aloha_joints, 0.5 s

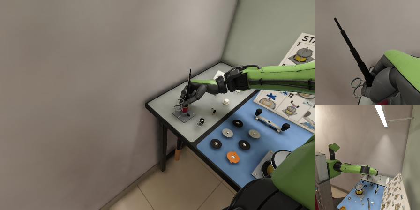R joints -28 102 95 46 142, 455 -339 79, -15 83 -54, 98 18 0, 0, tips 16 42 123, 16 56 125, 7 45 63, -10 43 55. Torso joints 522. Base. Head -27 44. Camera 123 -62 482, 64 -32 -70, -46 -89 -2
[-0.497, 1.786, 1.651, 0.809, 2.471, 0.00, 0.016, 0.042, 0.123, 0.016, 0.056, 0.125, 0.007, 0.045, 0.063, -0.010, 0.043, 0.055, 0.522, 0.000, 0.000, 0.000, -0.479, 0.766]

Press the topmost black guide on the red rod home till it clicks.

[-0.496, 1.784, 1.648, 0.811, 2.472, 0.18, 0.015, 0.024, 0.124, 0.015, 0.070, 0.125, 0.007, 0.044, 0.069, -0.010, 0.041, 0.064, 0.522, 0.000, 0.000, 0.000, -0.479, 0.766]
